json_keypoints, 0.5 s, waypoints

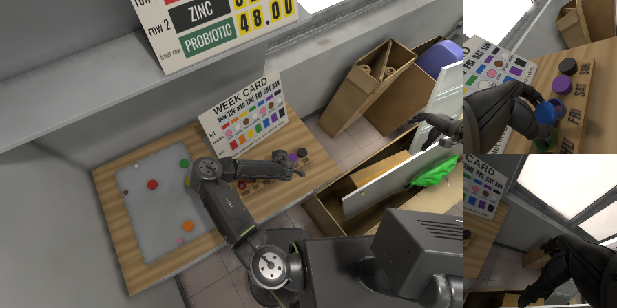R 419 -315 371, 0 0 -100, 100 0 0, 81, tips 13 -10 103, 18 89 104, 3 90 105, -11 90 102, -24 88 86. L 464 65 70, 0 0 -100, -98 19 0, 39, tips 13 -12 104, 20 -64 105, 5 -65 106, -9 -36 47, -18 -36 43. Base. Camera 122 282 1009, 39 0 -92, -6 -100 -3
{"right": {"points": [419.8, -315.2, 491.3, 369.2, -315.1, 371.4, 469.8, -315.3, 371.1], "thumb": [12.6, -10.4, 103.3], "index": [17.7, 89.0, 104.3], "middle": [3.3, 89.6, 105.3], "ring": [-10.5, 89.9, 102.2], "little": [-23.7, 87.9, 85.8]}, "left": {"points": [463.9, 64.8, 190.5, 434.4, 71.0, 70.6, 492.6, 59.6, 70.3], "thumb": [12.7, -12.5, 104.2], "index": [20.3, -64.1, 105.4], "middle": [4.6, -64.5, 105.7], "ring": [-8.8, -35.6, 47.0], "little": [-18.3, -35.5, 42.5]}, "base": [0.0, 0.0, 0.000]}

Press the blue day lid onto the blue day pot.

{"right": {"points": [419.7, -315.3, 491.3, 369.1, -315.1, 371.4, 469.7, -315.2, 371.1], "thumb": [12.5, -10.3, 103.3], "index": [17.8, 89.0, 104.3]}, "left": {"points": [468.2, 45.8, 190.2, 446.6, 50.7, 70.1, 490.0, 40.6, 70.2], "thumb": [12.7, -28.4, 102.3], "index": [19.2, -55.8, 104.1], "middle": [4.7, -56.4, 103.9], "ring": [-8.9, -35.7, 46.9], "little": [-17.9, -35.6, 42.4]}, "base": [0.1, -0.2, 0.000]}
